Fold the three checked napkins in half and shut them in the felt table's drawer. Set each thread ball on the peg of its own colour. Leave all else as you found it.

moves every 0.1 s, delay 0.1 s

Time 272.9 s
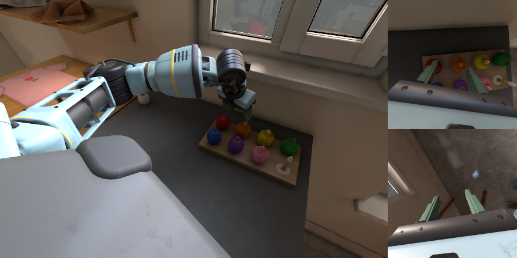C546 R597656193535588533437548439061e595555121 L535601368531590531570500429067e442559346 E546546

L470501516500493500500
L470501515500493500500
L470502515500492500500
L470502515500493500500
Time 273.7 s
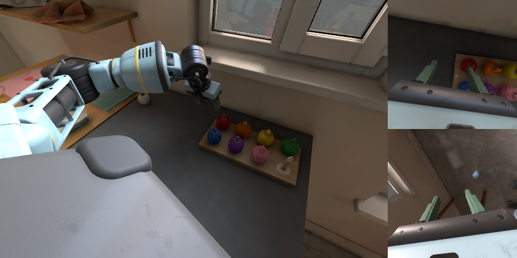C546 R597656193535588533437548439061e595555121 L509602381524590537584500446070e421557343 E546546

L471502516500493500500
L470502515500493500500
L469501515500493501500
L470501515500492501500
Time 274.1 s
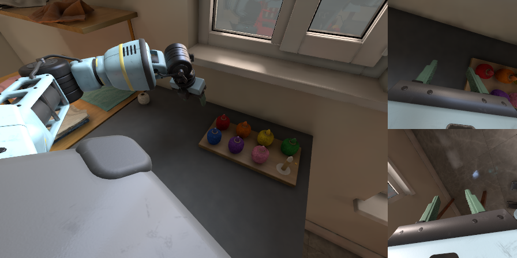C546 R597656193535588533437548439061e595555121 L495603388520590539589500455070e412555340 E546546

L470501515500492500500e484490494
L470501515500493500500
L470501515500493500500
L470502515500493500500
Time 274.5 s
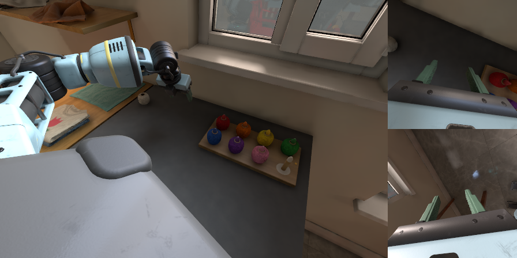C546 R597656193535588533437548439061e595555121 L482604395515590541594500466070e405552338 E546546

L470502515500493500500
L470502515500493500500
L470501515500493500500
L470501515500493500500
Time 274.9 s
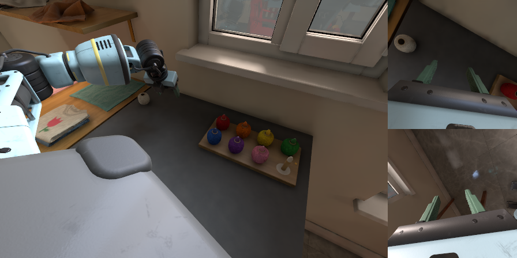C546 R597656193535588533437548439061e595555121 L468604402511590543597500476070e400549335 E546546

L470501515500493500500
L470501515500493500500
L470501515500493500500
L470502514500493500500
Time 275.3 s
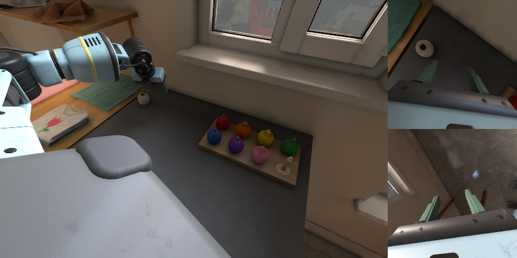C546 R597656193535588533437548439061e595555121 L455605408506590543599499487070e396548332 E546546

L470503514500493500500
L472507514500495500500
L475512513
L478513511500499500500
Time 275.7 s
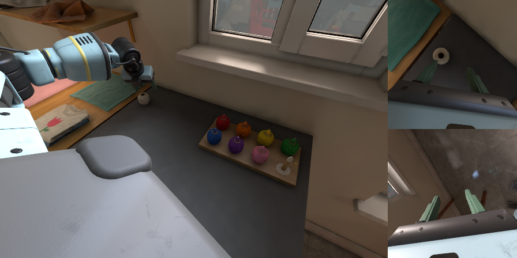C546 R597656193535588533437548439061e595555121 L443608414503590543600499494070e394547331 E546546

L483511509
L489507505
L494504503
L497502502
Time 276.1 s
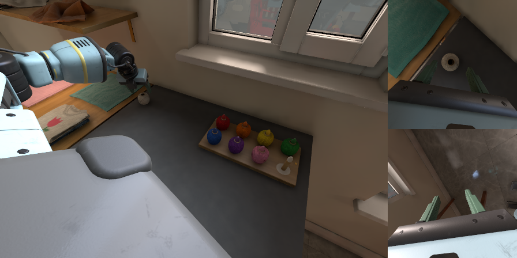C546 R597656193535588533437548439061e595555121 L437611417503590543600499494070e394547331 E546546

hold
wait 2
L501501500
L501503501
L500505502
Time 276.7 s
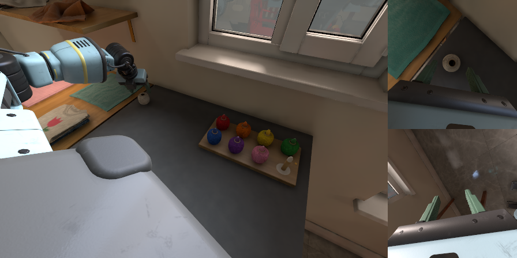C546 R597656193535588533437548439061e595555121 L437612417503590543600499494070e394548331 E546546

L500507504
L500510505500500501500
L500512506
L500512506
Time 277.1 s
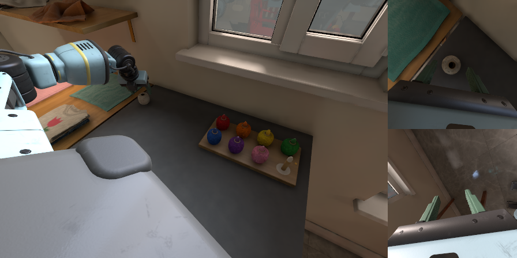C546 R597656193535588533437548439061e595555121 L437616419502590543600500494070e396550332 E546546

L500512505501500500497
L500513503
L500513501
L500512500
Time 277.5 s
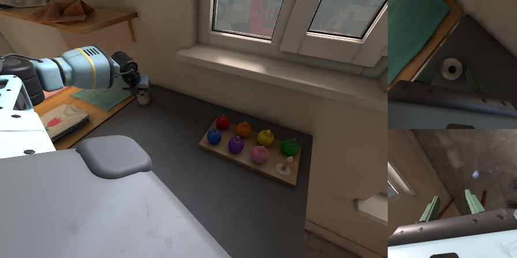C546 R597656193535588533437548439061e595555121 L437621421502590544600500494067e398552333 E546546

L500509500
L500506500
L500504500
hold
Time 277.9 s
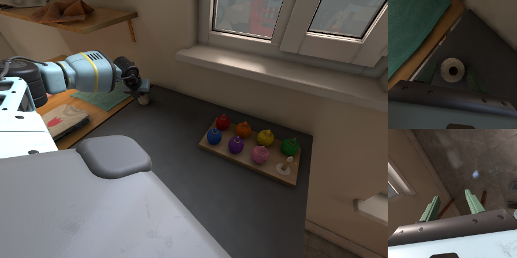C546 R597656193535588533437548439061e595555121 L437625421502590544600500494067e399553334 E546546

L500500500
hold
hold
L500500500500500500497
hold
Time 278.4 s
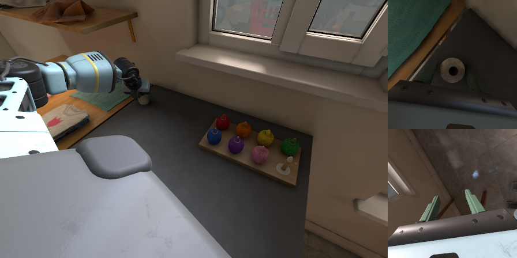C546 R597656193535588533437548439061e595555121 L437625421502590544600500494064e399553334 E546546

L500500500500500500497
hold
L500500500500500500497
hold
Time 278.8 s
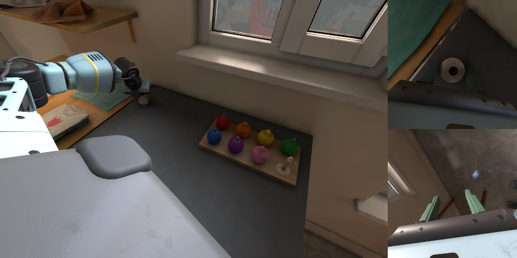C546 R597656193535588533437548439061e595555121 L437625421502590544600500494058e399553334 E546546

L500500500500500500497
hold
L500500500500500500497
hold
L500500500500500500497
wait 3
L501497499
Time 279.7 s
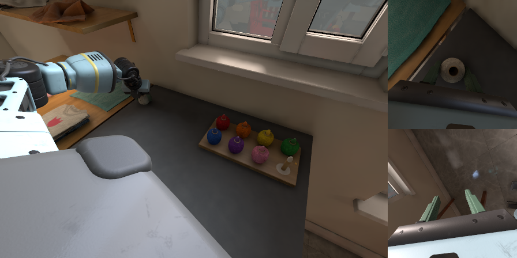C546 R597656193535588533437548439061e595555121 L437625421502590544600500494054e399553334 E546546

L501494498
L502489496
L504484493
L507478491
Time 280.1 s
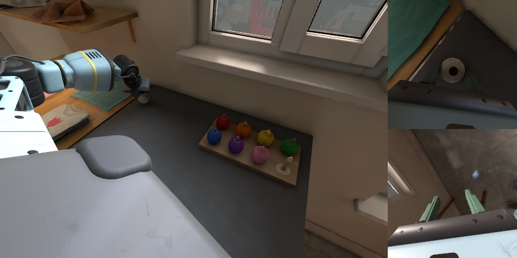C546 R597656193535588533437548439061e595555121 L438620419502590544600500494054e397551333 E546546

L508474489
L510473487
L511474487
L512475487499500500500
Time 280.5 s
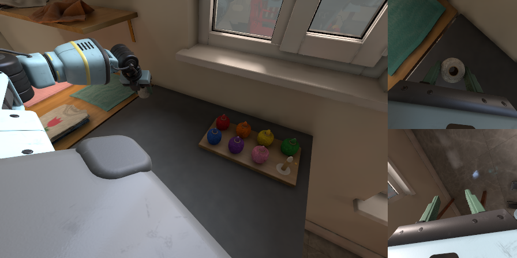C546 R597656193535588533437548439061e595555121 L443609414502590544600500494054e394547331 E546546

L513475486
L515479486500501500500
L518483485500503500500
L521491484499505500500
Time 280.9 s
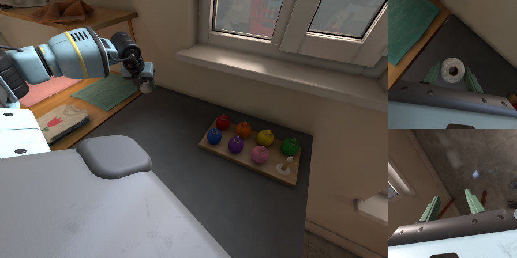C546 R597656193535588533437548439061e595555121 L449599408503590544600500492054e392545330 E546546

L525497484500506500500
L527500483500506500500
L527500482500507500500
L527500482500507500500
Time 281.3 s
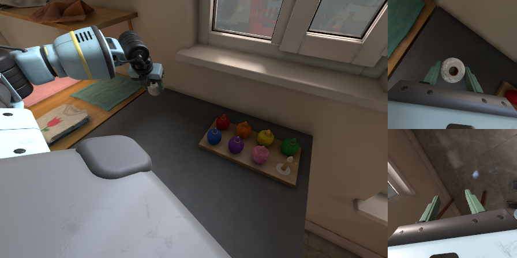C546 R597656193535588533437548439061e595555121 L461599400507590544598500483054e394546331 E546546

L527500483499507500500
L527500483499507500500e509503507
L527500483500507500500e509502506
L527500483500507500500e509503506
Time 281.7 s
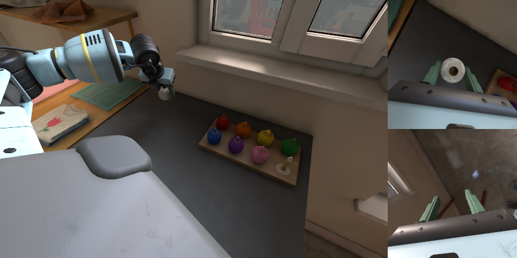C546 R597656193535588533437548439061e595555121 L473598392512590542596500472054e398548334 E546546

L526501482500507500500
L527500482500507500500
L527500483500507500500
L527500483500507500500
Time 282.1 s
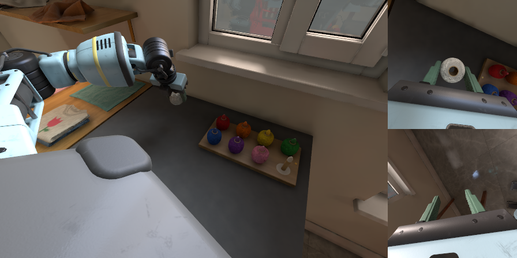C546 R597656193535588533437548439061e595555121 L485599385516590541593501462054e403550337 E546546

L527500482500507500500
L526499483500507500500
L526499483500507499500
L527500482500507499500
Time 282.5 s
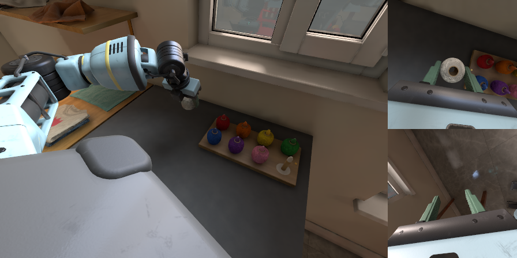C546 R597656193535588533437548439061e595555121 L497599377521590539588500452054e410553340 E546546

L527500482499507500500
L527500483499507500500e520503507
L527500483500507500500e521501507
L526500482500507500500
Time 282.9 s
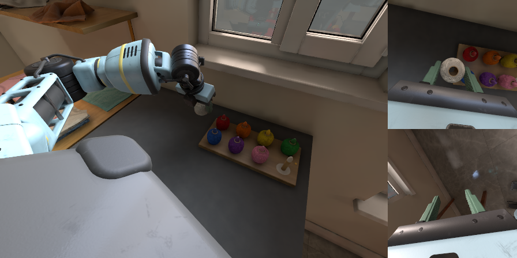C546 R597656193535588533437548439061e595555121 L509599369525590536582500443054e419555343 E546546

L526500482500507500500
L527500482500507500500
L527500483500507500500
L526499483500507500500
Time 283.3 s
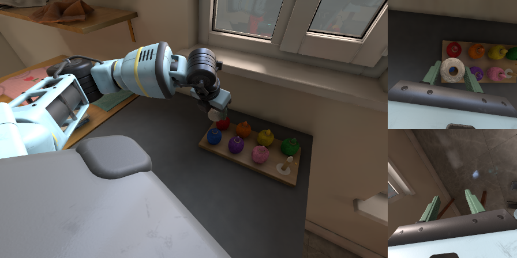C546 R597656193535588533437548439061e595555121 L521599361528590533576500435054e429558345 E546546

L526499482500507500500
L527500482500507500500
L527500482500507500500
L526500482500507499500
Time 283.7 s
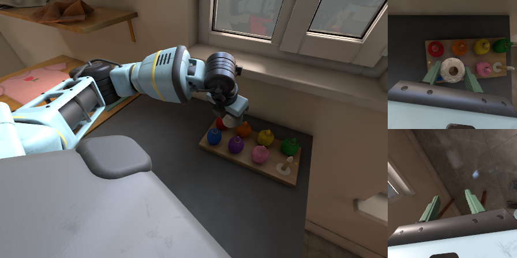C546 R597656193535588533437548439061e595555121 L532599353531590530568500427054e440560346 E546546

L526500482500507499500
L526500483500506500500
L527500483500506500500e526499499
L527500482500507500500
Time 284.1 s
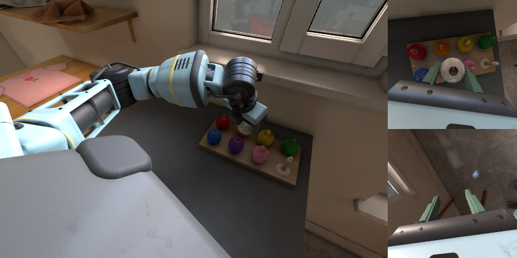C546 R597656193535588533437548439061e595555121 L544599345535590526561500420054e451561345 E546546

L526499482500507500500
L526499482500507500500
L527499482500507499500
L527500482500507499500
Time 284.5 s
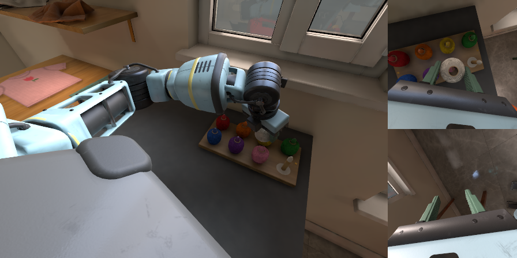C546 R597656193535588533437548439061e595555121 L556598337537590522552500414054e462561343 E546546

L526500482500507500500
L526500482500507500500
L525501483500506500500
L521503486500504500500
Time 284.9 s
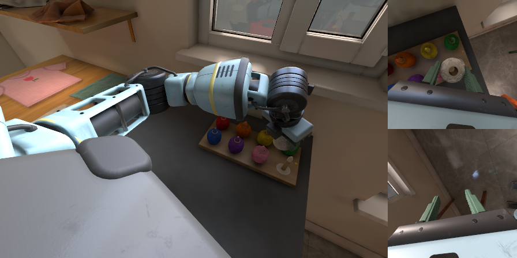C546 R597656193535588533437548439061e595555121 L568599329539590518543500409054e473562340 E546546

L516504489500503499500
L510504493
L506503496
hold
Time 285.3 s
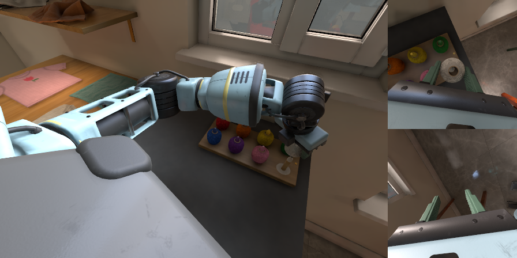C546 R597656193535588533437548439061e595555121 L573600326540590517540500408054e478563338 E546546

hold
L500500500
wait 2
L500501499
L500502498
L500503498
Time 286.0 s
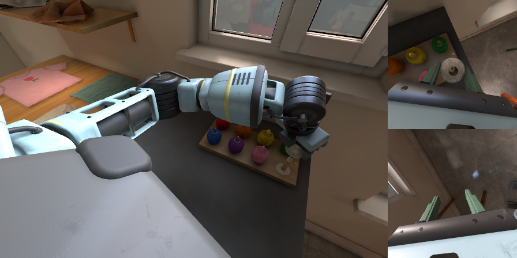C546 R597656193535588533437548439061e595555121 L573601325540590517540500408054e478563337 E546546

L500503498
L500504499
L500505500
L500506500
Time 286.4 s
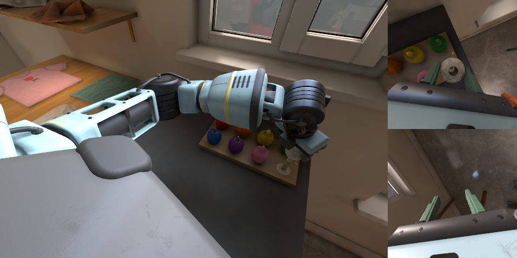C546 R597656193535588533437548439061e595555121 L573603325540590517540500408054e478564337 E546546

L500506500
L500506500
L500506500
L500505500
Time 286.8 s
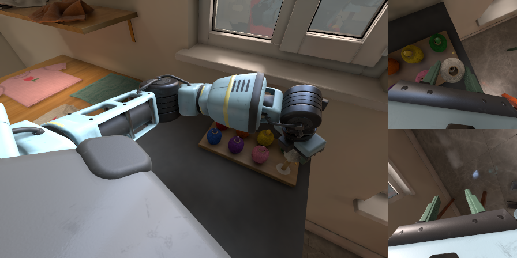C546 R597656193535588533437548439061e595555121 L573605325540590517540500408054e478565337 E546546

L500505500
L500506500
L500506500
L500505500
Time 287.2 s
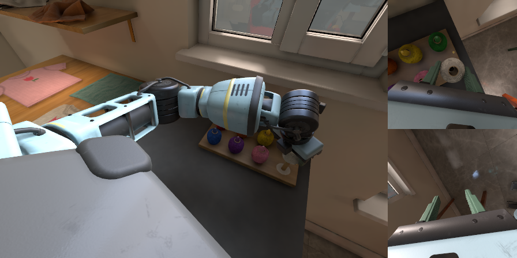C546 R597656193535588533437548439061e595555121 L573608325540590517540500408054e478567337 E546546

L500505500
L500506500
L500506500
L500506500
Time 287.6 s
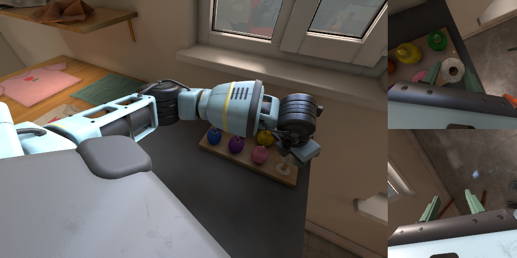C546 R597656193535588533437548439061e595555121 L573610325540590517540500408054e477568336 E546546

L501505500
L501505500
L500506500
L499506500
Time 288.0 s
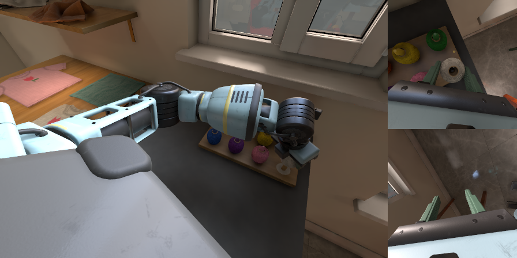C546 R597656193535588533437548439061e595555121 L573613325540590517540500408054e477569336 E546546

L500506500
L500506500
L500505500
L500505500
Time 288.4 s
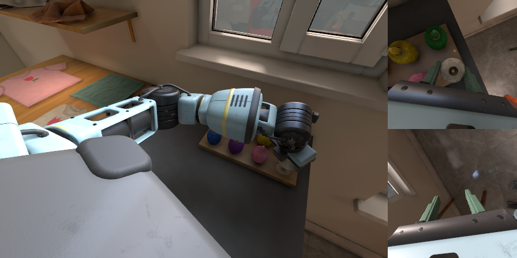C546 R597656193535588533437548439061e595555121 L573615325540590517540500408054e477570336 E546546

L500506500
L500506500
L500505500
L500505500
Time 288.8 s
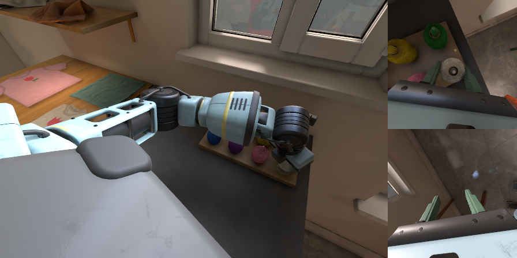C546 R597656193535588533437548439061e595555121 L573618325540590517540500408054e477572335 E546546

L500506500
L500506500
L500505500
L500503500
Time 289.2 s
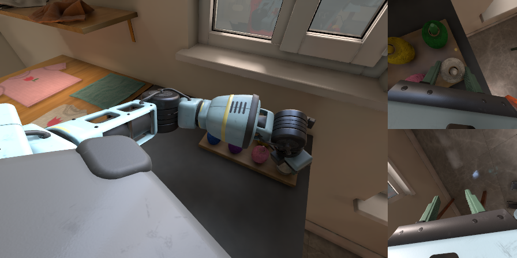C546 R597656193535588533437548439061e595555121 L573621325540590517540500408054e477573335 E546546

hold
hold
L500500500500500501511
hold
hold
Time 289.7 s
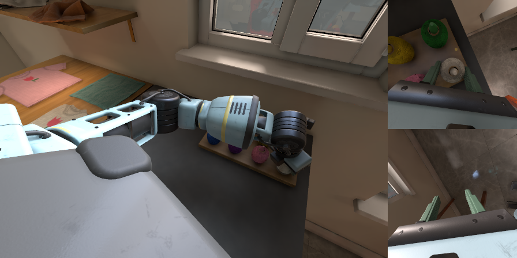C546 R597656193535588533437548439061e595555121 L573621325540590517540500408064e477573335 E546546

hold
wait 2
L500497500
L500493500
L500487500500500499500
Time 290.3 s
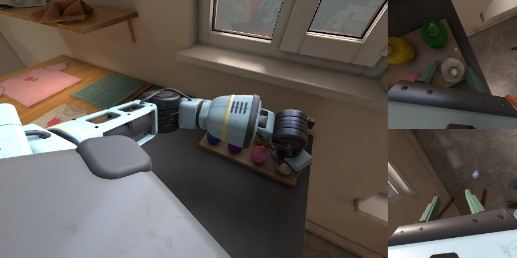C546 R597656193535588533437548439061e595555121 L573619325540590517540500408065e477572335 E546546

L499482500
L499475500
L498470499500500500503
L493469498
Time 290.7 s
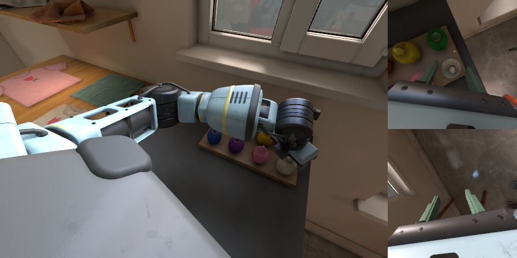C546 R597656193535588533437548439061e595555121 L573609325540590517540500408065e477568336 E546546

L488471497500500500506
L483476497500499500500
L480481498499498501500
L475489500499497502500
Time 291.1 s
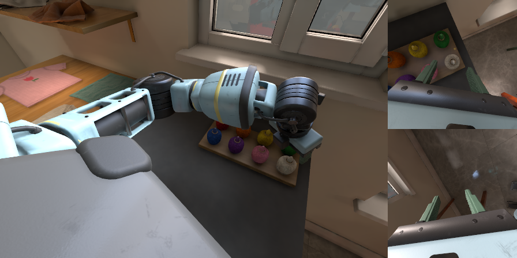C546 R597656193535588533437548439061e595555121 L566598323540590517542499409071e473563340 E546546

L470495503499497502503
L467498504498496502500
L467499503498496502500
L467500503499496503500e474496507
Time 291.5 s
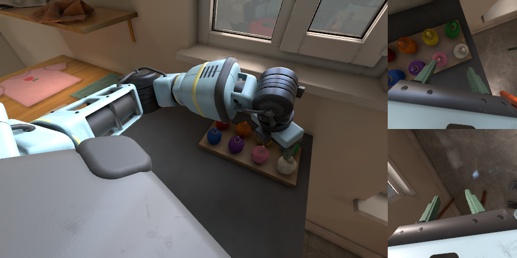C546 R597656193535588533437548439061e595555121 L552596325537591518547498412074e462563343 E546546

L467499503499496503503
L467498503498497502500
L467499503498497502500
L468499504499496503500
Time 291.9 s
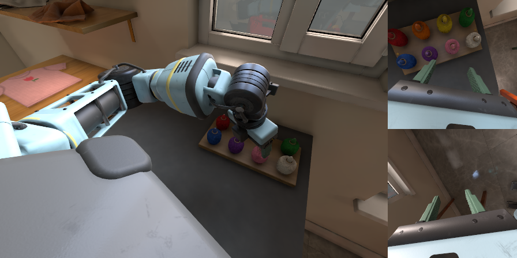C546 R597656193535588533437548439061e595555121 L537596326533593518551498414077e450561345 E546546

L468498503498496503503
L467498503498496502500
L467498503499496502500
L467499503499496503500
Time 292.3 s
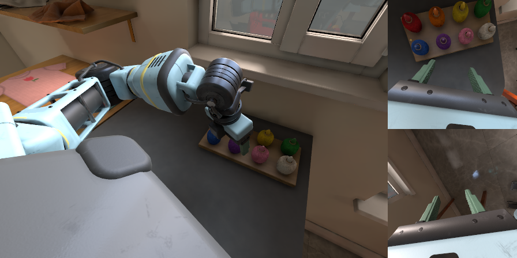C546 R597656193535588533437548439061e595555121 L522595328529594518557498418080e437560346 E546546

L468499504498496503503
L468498503498496502500
L467498503498496502500
L467498503499496502500
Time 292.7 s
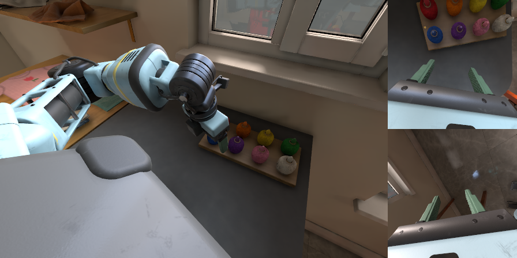C546 R597656193535588533437548439061e595555121 L508594329524596517562498421083e423556344 E546546

L468499503499496503503
L468499503498496503500
L467498503498496502500
L467498503498496502500
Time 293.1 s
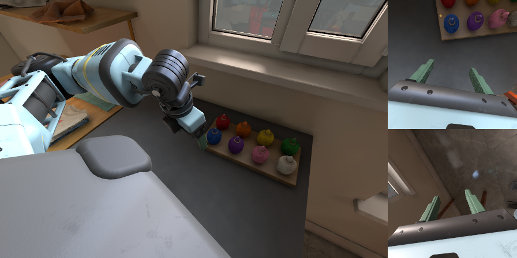C546 R597656193535588533437548439061e595555121 L493593330520597516567499426086e408552339 E546546

L468498503499497502503
L468498503499496502500
L468499503498496502500
L473499503498497502500
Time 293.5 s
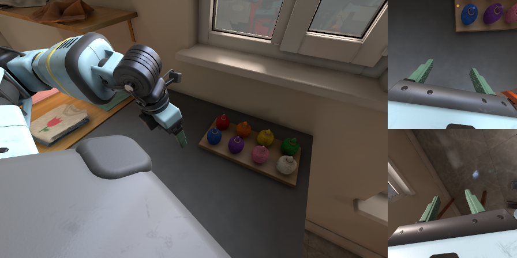C546 R597656193535588533437548439061e595555121 L479592332516597515571499429089e393545331 E546546

L479499502499498502500
L486499501
L492499501500499501500
L496500501
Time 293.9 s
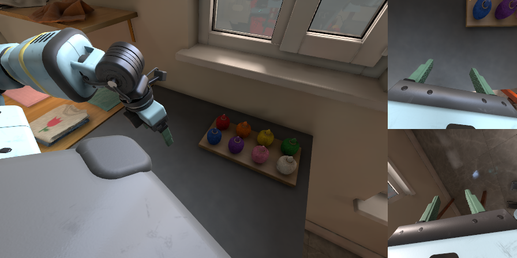C546 R597656193535588533437548439061e595555121 L472592332514598515572500431089e387541326 E546546

L499500500
hold
hold
hold
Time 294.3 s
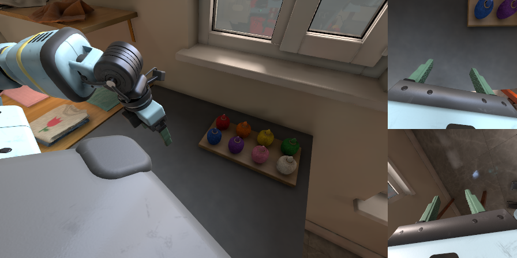C546 R597656193535588533437548439061e595555121 L472592332514598515573500431089e387541325 E546546

hold
hold
hold
hold
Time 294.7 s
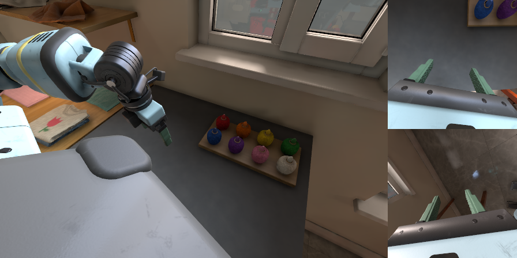C546 R597656193535588533437548439061e595555121 L472592332514598515573500431089e387541325 E546546

done
